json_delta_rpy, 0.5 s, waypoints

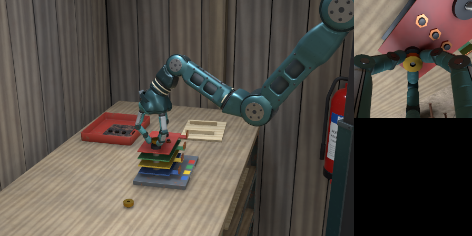R 394 -401 984, 1 1 -100, -87 49 0, 24, tips 0 -20 151, 18 10 151, -17 10 152. Base. Camera 1003 844 1555, -45 -82 -34, -88 48 0

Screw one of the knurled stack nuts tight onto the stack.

{"arm": {"position": {"x": -0.6, "y": 0.3, "z": 0.8}, "rotation": {"roll": -0.2, "pitch": 0.6, "yaw": 22.9}, "grip": 0.19, "thumb": {"thumb_x": 0.0, "thumb_y": -2.0, "thumb_z": 0.2}, "index": {"index_x": 1.4, "index_y": 1.2, "index_z": 0.2}, "middle": {"middle_x": -1.3, "middle_y": 1.2, "middle_z": 0.1}}, "base": {"forward": -0.3, "left": 0.0, "turn_left": 0.0}}
